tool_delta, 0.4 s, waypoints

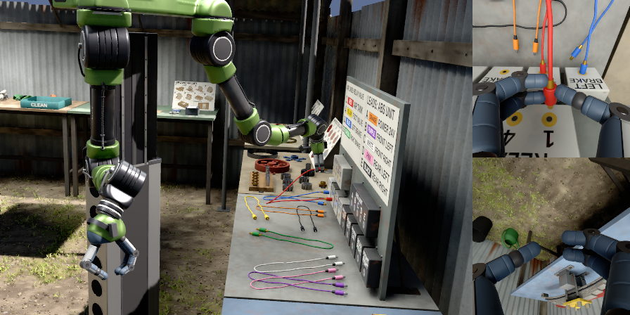R -265 572 1082, 17 97 -20, 76 0 65, 24, tips 0 -21 130, 12 20 131, -12 20 130. L 402 584 2175, 17 99 -2, 13 0 99, 7, tips 0 12 128, 12 -11 130, -12 -13 130. Base. Camera 766, 1 24 97, 100 -5 0

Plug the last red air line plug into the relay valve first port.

R500500500500500500501t500499500i500500500m500500500 L477500502500503500493t500483488i500514492m500515492 B500500500
